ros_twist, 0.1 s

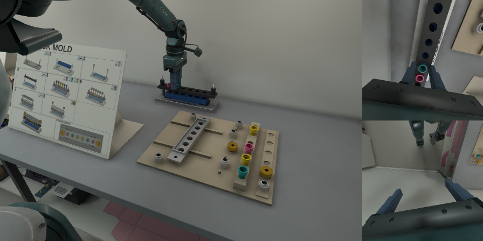R 317 -153 492, 0 0 -100, 0 100 0, 110. L 159 768 72, 0 0 -100, -33 -95 0, 34. Base. Camera 246 -42 425, -7 84 -54, 100 8 0

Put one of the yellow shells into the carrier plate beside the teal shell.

right_twist: {linear: {x: 0.000, y: 0.000, z: 0.000}, angular: {x: 0.00, y: 0.00, z: 0.00}}
right_gripper: {position: 0.110}
left_twist: {linear: {x: 0.000, y: 0.000, z: 0.020}, angular: {x: 0.00, y: 0.00, z: 0.00}}
left_gripper: {position: 0.035}
cmd_vel: {linear: {x: 0.000, y: 0.000}, angular: {z: 0.00}}
